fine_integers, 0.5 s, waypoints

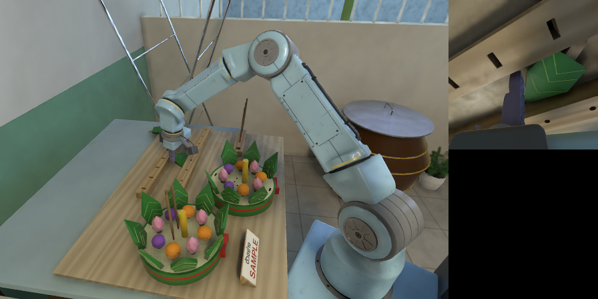R 659 -32 34, 11 2 -99, 14 -99 0, 72. Base. Camera 121 448 547, 47 -68 -56, -82 -57 1
65899,-3221,3439,-31196,-2237,-1755,7163,0,0,0

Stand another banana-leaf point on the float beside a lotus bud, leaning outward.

66183,-3701,2187,-31195,-2242,-1756,7163,-2,0,5
